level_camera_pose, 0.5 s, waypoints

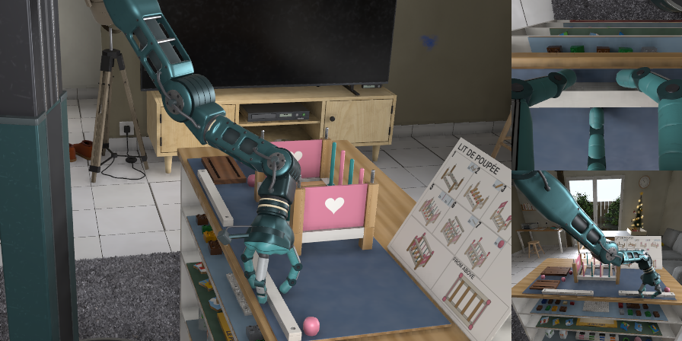R 54 768 1327, 0 100 0, 26 0 96, 52, tips 0 -34 152, 29 17 152, -30 17 152. Base. Camera 795, 1 36 93, 100 -4 0
R513692582500600500526500596052t500500500i500500500m500500500 B500500500

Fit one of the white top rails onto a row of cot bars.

R513692582500600500526500596029t500511498i488493497m512493497
